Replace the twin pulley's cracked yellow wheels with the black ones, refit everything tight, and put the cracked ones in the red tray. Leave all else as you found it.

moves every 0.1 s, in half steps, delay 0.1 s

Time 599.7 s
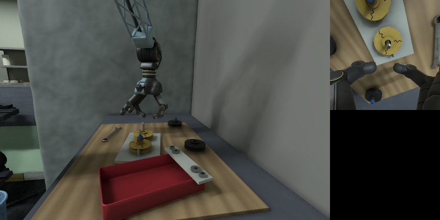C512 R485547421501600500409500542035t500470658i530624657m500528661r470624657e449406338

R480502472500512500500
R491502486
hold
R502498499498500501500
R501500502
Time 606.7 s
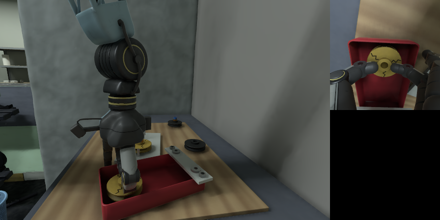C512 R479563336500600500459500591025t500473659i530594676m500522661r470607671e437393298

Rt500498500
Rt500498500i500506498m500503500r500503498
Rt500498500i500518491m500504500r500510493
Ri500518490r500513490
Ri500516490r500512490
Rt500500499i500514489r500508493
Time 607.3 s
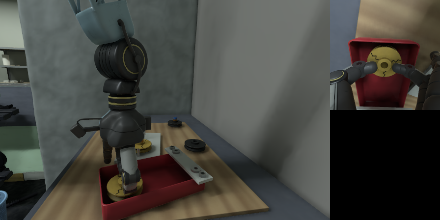C512 R479563335500600500459500591032t500471658i530612666m500526661r470616664e437392298

R500494500i500511491r500509492
R500480500i500508494r500509492
R502460508500494500500t500498500m500502499r500505496
R506442523500488500500r500505496
R513438551500482500500r500503497
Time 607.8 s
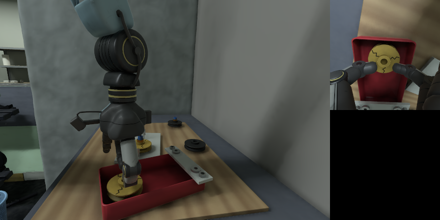C512 R479556337500600500456500590034t500470658i530625657m500527660r470623658e433389297

R522448580500478500500r500501499
R528462599500476500500r500502498
R531474609500476500500
R531480611500476500500
R530486612500474500500
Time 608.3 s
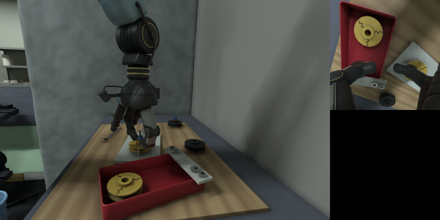C512 R485547358500600500440500580035t500469658i530624657m500528660r470623659e434388303

R530490612502474499500
R530494612502476499500
R531496611502476499500e539544546
R531500611500474500500
R531502609500474500500
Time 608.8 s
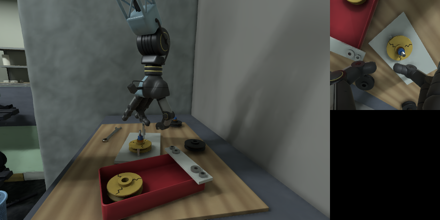C512 R494545388500600500423500563036t500469658i530624657m500528660r470623659e445399318

R530502612502476499500
R530504612502476499500
R531506609502476499500
R531506611501474497500
R531508611501476497500
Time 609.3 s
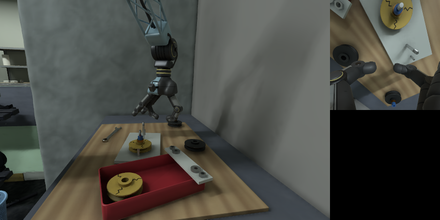C512 R502546416499600500411499545036t500469658i530624657m500528660r470623659e453413334

R530508612501476497500
R531512609502476499500e521570574
R531512609502474499500e518574578
R531516609501474497500e512578583
R531516611501476497500
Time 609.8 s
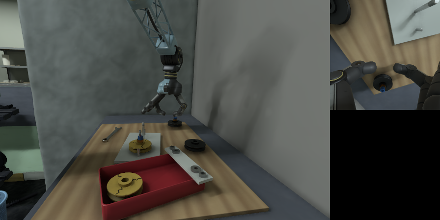C512 R511549444499600500403499524036t500469658i530624657m500528660r470623659e458431354

R529520610501476497500
R529520606501476497500
R526524598501478497500
R523524578501482497500
R515524552501488497500
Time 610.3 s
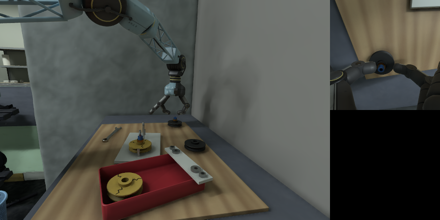C512 R518555469499600499400499505036t500469658i530624657m500528660r470623659e455452378

R508516527501492497500
R502508510
hold
R501500497
hold
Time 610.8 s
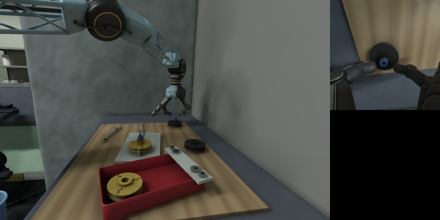C512 R519557472500600500400500502036t500469658i530624657m500528660r470623659e454457382

R500502500
R502514499
R502528499
R502536499
R500534500
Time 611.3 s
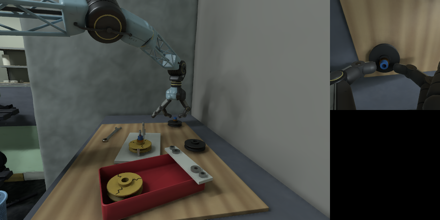C512 R519562472500600500400500502036t500469658i530624657m500528660r470623659e454459383

R500520500
hold
hold
Rt500502500m500499500r500502498
Rt500506500m500495500
Rt500509500m500492500
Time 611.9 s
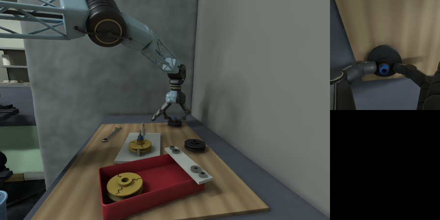C512 R519564472500600500400500502033t500471658i530624657m500527660r470622659e454461383

Rt500511500m500489500
Rt500498500m500499500
Rt500501498i500498502m500494496r500500499
Rt500504495i500494505m500488492r500497503
Rt500508495i500492507m500486492r500493505
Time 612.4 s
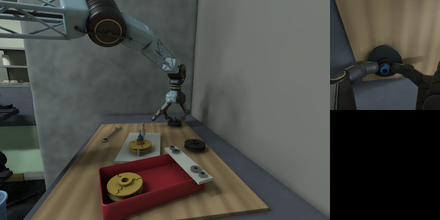C512 R519564472500600500400500502026t500473658i530622659m500523660r470619662e454461383

Ri500492506m500487494r500493505
Rt500510496i500492506m500485494r500492506
Ri500492506r500492505
Ri500492505m500485493r500492505
Rt500510495i500492505r500494504
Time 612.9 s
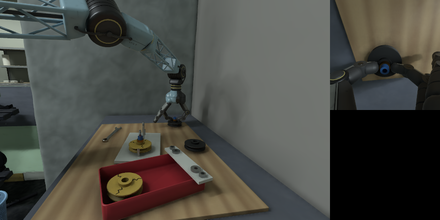C512 R519564472500600500400500502026t500474658i530610669m500523660r470607670e454461383

Rr500493504
R500498500i500494503
R500492500r500497502
R497478495500504500500i500495503r500497501
R490460483500512500500i500495503
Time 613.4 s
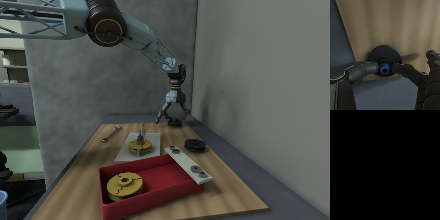C512 R519563472500600500400500503026t500474658i530601674m500523660r470601674e454460383

R480448465500522500500e513430448
R465444443500530500500i500498501r500497501
R453448427501536502500r500496501
R445452415501538502500
R441456410501540502500
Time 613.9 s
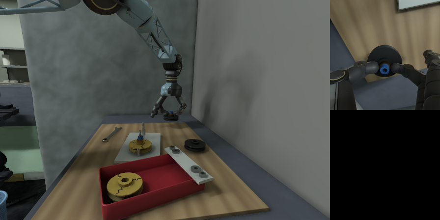C512 R510551458501600500404501528026t500474658i530598676m500523660r470594676e456436365

R440462409499540503500
R440464409499540503500
R439468407499540503500e476412429
R443468410499540503500
R446472417499536503500
